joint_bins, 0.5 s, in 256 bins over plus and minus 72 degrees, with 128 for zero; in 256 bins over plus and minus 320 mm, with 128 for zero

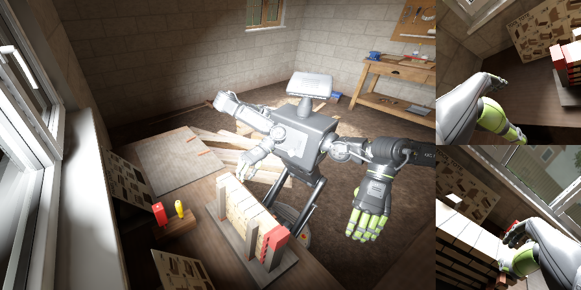R joints 122 10 -98 116 64 -99 115, 447 17 301, 36 -7 -93, 91 -19 37, 26, tips 15 25 124, 23 66 125, 7 66 125, -10 41 66, -22 39 59. L joints 7 110 24 117 96 -81 48, 385 384 360, 0 0 -100, -97 -26 0, 96, tips 15 12 123, 21 -106 124, 4 -106 125, -13 -107 122, -28 -104 102. Torso joints 408. Base. Camera 904 389 896, -52 -62 -59, -75 67 -3

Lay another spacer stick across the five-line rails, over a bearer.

129 171 119 140 117 143 106 49 128 130 128 128 127 128 128 127 128 128 128 128 128 128 128 129 127 128 128 128 127 127 255 128 128 128 128 128 128 128 128 128 128 128 128 128 128 128 128 128 128 128
